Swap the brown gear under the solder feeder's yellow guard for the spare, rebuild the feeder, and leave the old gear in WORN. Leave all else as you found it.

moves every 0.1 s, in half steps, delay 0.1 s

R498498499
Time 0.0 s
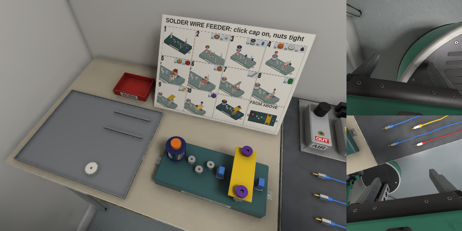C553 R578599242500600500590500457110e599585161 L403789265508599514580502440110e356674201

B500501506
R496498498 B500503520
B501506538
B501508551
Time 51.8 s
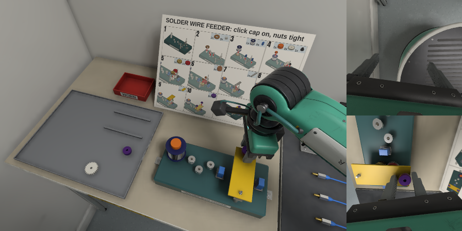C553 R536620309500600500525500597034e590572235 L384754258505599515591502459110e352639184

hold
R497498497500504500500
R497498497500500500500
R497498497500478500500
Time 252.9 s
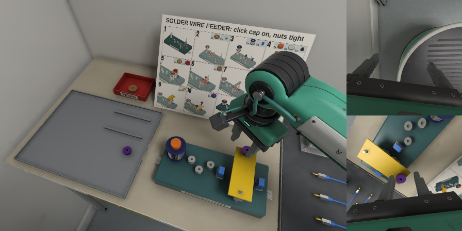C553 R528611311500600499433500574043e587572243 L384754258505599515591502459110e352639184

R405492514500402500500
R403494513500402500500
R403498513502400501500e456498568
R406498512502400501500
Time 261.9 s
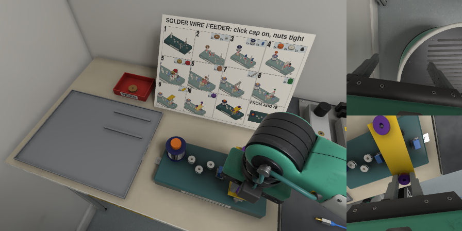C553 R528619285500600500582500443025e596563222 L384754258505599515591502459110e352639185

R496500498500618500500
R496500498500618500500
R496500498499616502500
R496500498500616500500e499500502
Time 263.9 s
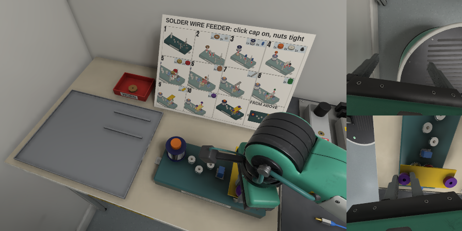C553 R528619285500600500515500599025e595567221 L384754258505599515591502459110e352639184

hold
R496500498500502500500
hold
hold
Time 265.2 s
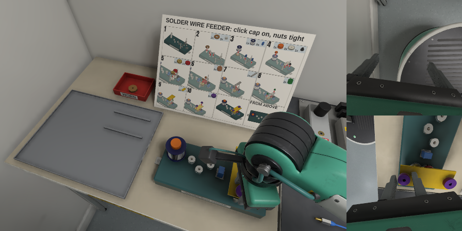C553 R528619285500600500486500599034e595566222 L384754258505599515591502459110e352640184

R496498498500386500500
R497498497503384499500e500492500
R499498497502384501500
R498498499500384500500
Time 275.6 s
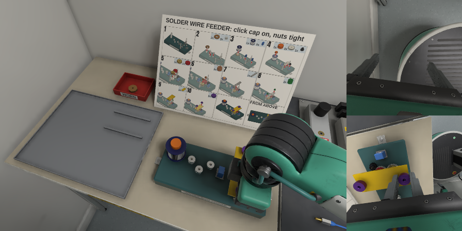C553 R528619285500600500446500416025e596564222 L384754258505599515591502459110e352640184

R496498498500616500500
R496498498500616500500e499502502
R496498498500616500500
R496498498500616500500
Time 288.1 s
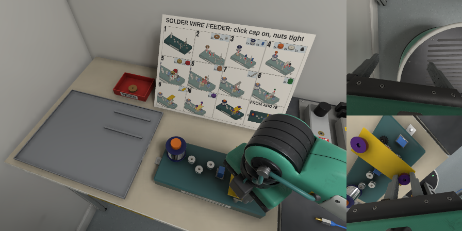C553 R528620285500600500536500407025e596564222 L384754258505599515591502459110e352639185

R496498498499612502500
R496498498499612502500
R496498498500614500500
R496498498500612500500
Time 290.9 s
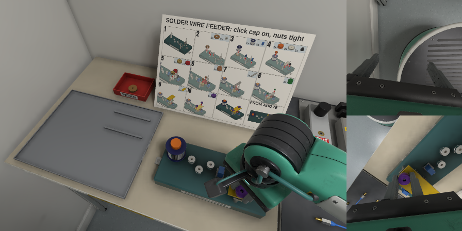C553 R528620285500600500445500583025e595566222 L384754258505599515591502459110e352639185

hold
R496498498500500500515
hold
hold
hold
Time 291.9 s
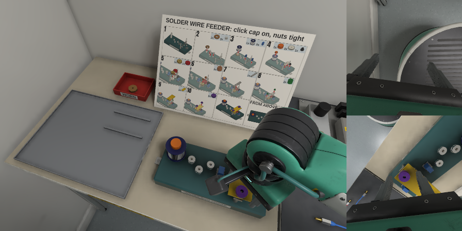C553 R528613285500600500445500583074e595564222 L384754258505599515591502459110e352639185

R487398469500500500526
R482396455
R484416456
R486442466
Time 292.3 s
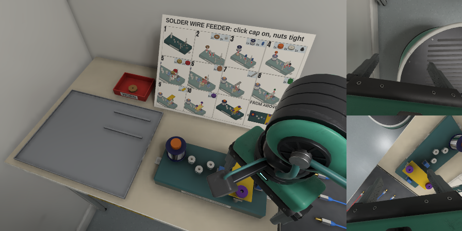C553 R525592277500600500444500583100e596558221 L384754258505599515591502459110e352639185

R491470481
R495490491e500490500
hold
hold
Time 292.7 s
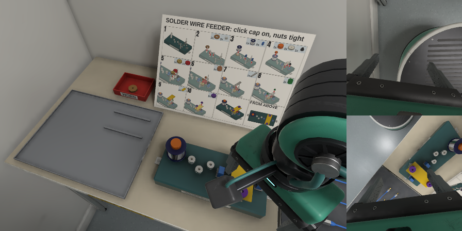C553 R524589274500600500445500583100e596556221 L384754258505599515591502459110e352639185

hold
hold
hold
hold
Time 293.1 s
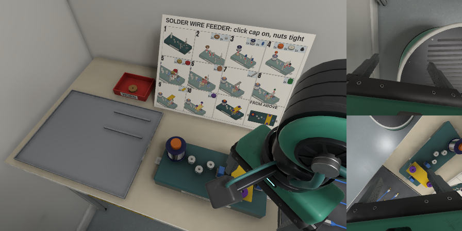C553 R524589274500600500444500583100e596555221 L384754258505599515591502459110e352639185

hold
hold
hold
hold
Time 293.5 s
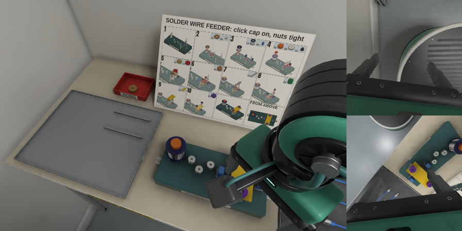C553 R524589274500600500444500583100e596555221 L384754258505599515591502459110e352639185

done
